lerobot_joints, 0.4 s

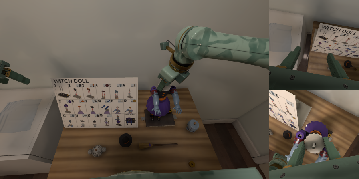R joints 89 45 -87 118 109 -97 -116, 433 -146 305, 15 13 -98, 63 -78 -1, 47. L joints 55 83 -40 121 113 -101 -117, 425 395 374, 34 -4 -94, -9 -100 1, 68. Torso joints 390. Base. Head -3 52. Camera 124 -4 679, 61 -4 -79, -6 -100 0
{"right_j1.pos": 89.0, "right_j2.pos": 45.0, "right_j3.pos": -87.1, "right_j4.pos": 118.3, "right_j5.pos": 109.2, "right_j6.pos": -97.1, "right_j7.pos": -115.9, "right_grip.pos": 43, "left_j1.pos": 55.4, "left_j2.pos": 82.6, "left_j3.pos": -39.9, "left_j4.pos": 121.2, "left_j5.pos": 113.2, "left_j6.pos": -101.4, "left_j7.pos": -117.5, "left_grip.pos": 62, "t1.pos": 389.6, "forward.pos": 0.0, "left.pos": 0.0, "turn_left.pos": 0.0, "pan.pos": -3.3, "tilt.pos": 52.0}

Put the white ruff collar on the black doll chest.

{"right_j1.pos": 88.2, "right_j2.pos": 44.7, "right_j3.pos": -87.5, "right_j4.pos": 118.0, "right_j5.pos": 108.0, "right_j6.pos": -96.9, "right_j7.pos": -116.0, "right_grip.pos": 53, "left_j1.pos": 55.4, "left_j2.pos": 82.6, "left_j3.pos": -39.9, "left_j4.pos": 121.2, "left_j5.pos": 113.2, "left_j6.pos": -101.4, "left_j7.pos": -117.4, "left_grip.pos": 62, "t1.pos": 389.6, "forward.pos": -0.1, "left.pos": -0.2, "turn_left.pos": 0.0, "pan.pos": -3.3, "tilt.pos": 52.0}
